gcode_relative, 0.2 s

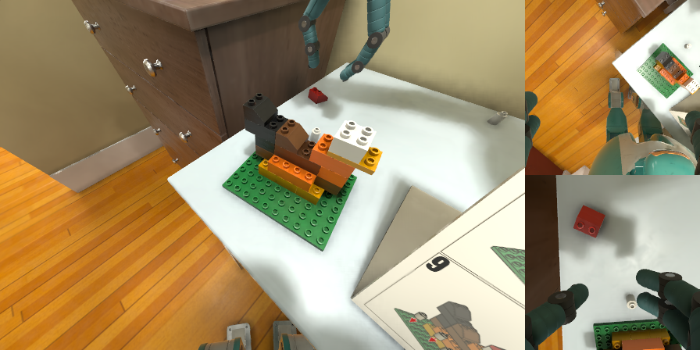R 486 -138 101, -1 -1 -100, -64 -77 1, 42, tips 0 -30 145, 12 29 147, -12 30 147. L 349 132 389, 0 0 -100, 0 -100 0, 126, tips 0 75 145, 12 -74 147, -12 -74 147. Base. Head -4 54. Camera 180 -5 223, 59 -4 -81, -7 -100 0

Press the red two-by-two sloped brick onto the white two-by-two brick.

T1 G91 G1 X31.0 Y-6.6 Z-15.1 A0.1 B-0.2 C-14.6 S42.2
